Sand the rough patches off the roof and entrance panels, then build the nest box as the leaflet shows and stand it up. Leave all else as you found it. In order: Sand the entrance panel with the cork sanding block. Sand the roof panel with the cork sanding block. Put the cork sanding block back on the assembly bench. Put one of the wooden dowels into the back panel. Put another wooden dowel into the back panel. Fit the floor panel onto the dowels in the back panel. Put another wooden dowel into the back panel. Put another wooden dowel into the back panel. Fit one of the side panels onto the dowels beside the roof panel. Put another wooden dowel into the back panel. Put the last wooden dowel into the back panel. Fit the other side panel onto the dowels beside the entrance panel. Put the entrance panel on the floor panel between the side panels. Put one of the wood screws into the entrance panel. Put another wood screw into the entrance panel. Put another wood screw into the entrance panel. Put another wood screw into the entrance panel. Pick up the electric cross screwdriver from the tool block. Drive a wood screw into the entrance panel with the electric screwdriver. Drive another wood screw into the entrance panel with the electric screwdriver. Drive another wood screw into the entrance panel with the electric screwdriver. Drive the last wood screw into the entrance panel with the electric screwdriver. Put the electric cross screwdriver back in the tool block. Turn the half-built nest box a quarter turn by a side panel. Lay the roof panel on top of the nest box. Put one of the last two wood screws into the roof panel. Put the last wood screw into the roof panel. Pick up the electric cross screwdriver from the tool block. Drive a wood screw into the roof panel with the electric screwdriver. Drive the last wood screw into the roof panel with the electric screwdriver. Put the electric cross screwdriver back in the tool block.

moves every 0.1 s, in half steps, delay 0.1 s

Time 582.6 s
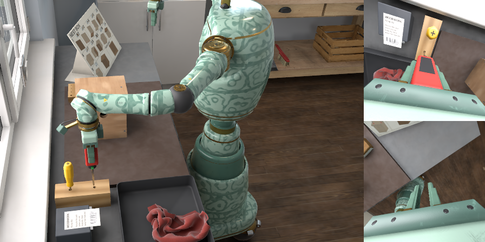C536 R483732770500600500516500599020e546684805 L444747529500600500475500597042e516689540

L502514500
L502510502
hold
hold
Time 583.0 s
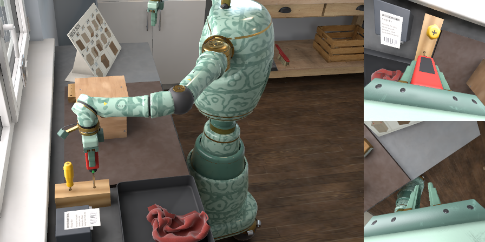C536 R483732770500600500516500599020e546684805 L444750529501600500475500597042e516689540

hold
L500496500
hold
L500508500
L500530500
L500548500
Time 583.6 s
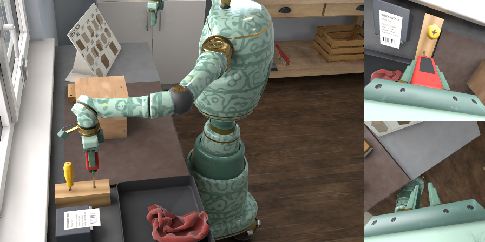C536 R483732770500600500516500599020e546684805 L444752529501600500475500597042e515690540

L500554500
L502544500
L502526500
L502512500
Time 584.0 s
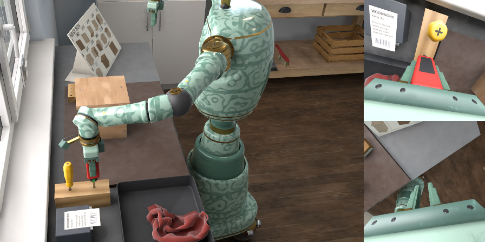C536 R483732770500600500516500599020e546684805 L444762529500600500475500597042e514693541

hold
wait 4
L500496500
hold
hold
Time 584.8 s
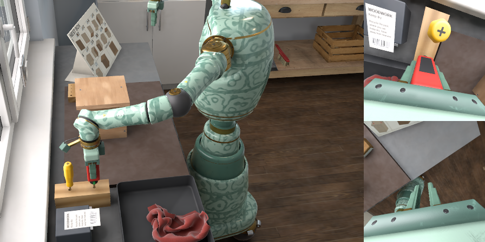C536 R483732770500600500516500599020e546684805 L444764529500600500475500597042e514693541

L500498500500500500524
hold
hold
hold
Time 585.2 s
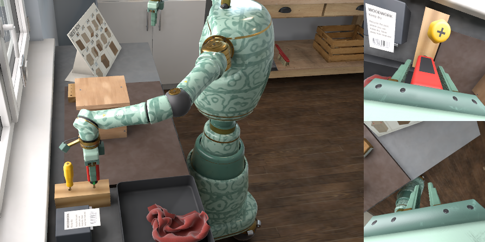C536 R483732770500600500516500599020e546684805 L444763529500600500475500597066e514693541

hold
L502492500
L502476500
L500440500
L502404500
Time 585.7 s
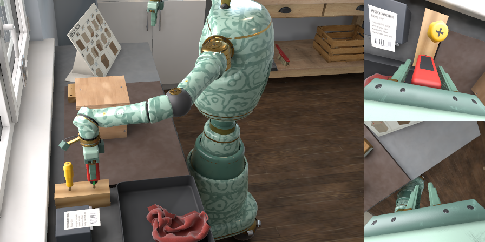C536 R483732770500600500516500599020e546684805 L444758529500600500475500597066e515691541

L502388500
L502392500
L502430498
hold
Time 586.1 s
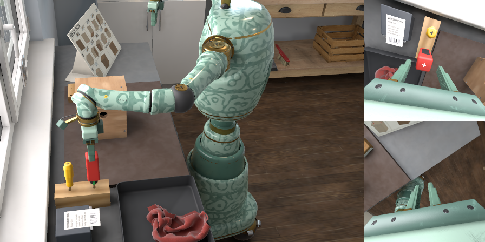C536 R484732770500600500516500599020e546684805 L444737529500600500475500597066e516687540

L500498500
hold
hold
hold
R502490500500500500540 L508468499500500500540
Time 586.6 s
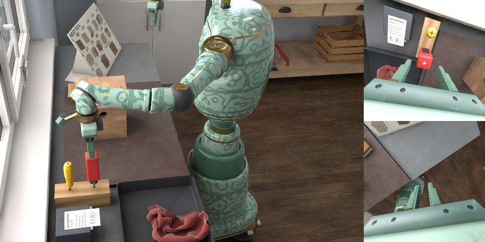C536 R483732770500600500516500599020e546684805 L444737529500600500475500597066e515687540

R502482500500500500540 L520440497500500500540
R502484500500500500540 L542438494500500500529
R502494500500500500540 L563454489
R500498500500500500540 L573464487
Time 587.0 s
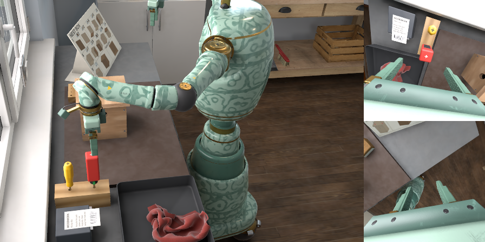C536 R484729770500600500516500599078e546683805 L450727528500600500475500597110e522685537

R500498500500500500516 L571470488
L546482493
hold
hold
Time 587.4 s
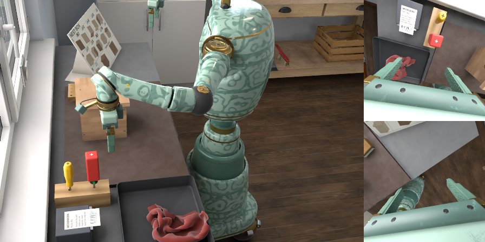C536 R484729770500600500516500599109e546683805 L461722526500600500475500597110e531685535

R500500500 L500500500
hold
hold
hold
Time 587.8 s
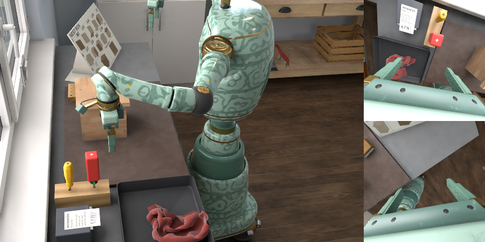C536 R483729770500600500516500599109e546683805 L462722526501600500475500597110e531685535

hold
hold
hold
hold
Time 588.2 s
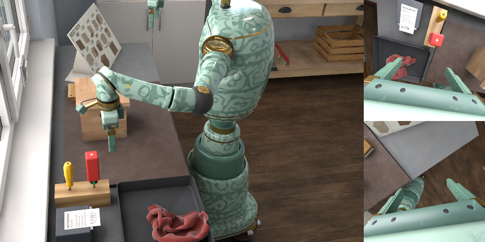C536 R483729770500600500516500599109e546683805 L462722526501600500475500597110e531685535

hold
hold
hold
hold
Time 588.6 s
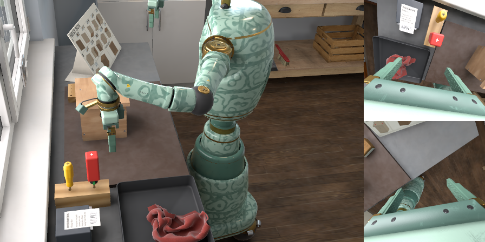C536 R483729770500600500516500599109e546683805 L462722526501600500475500597110e531685535

done
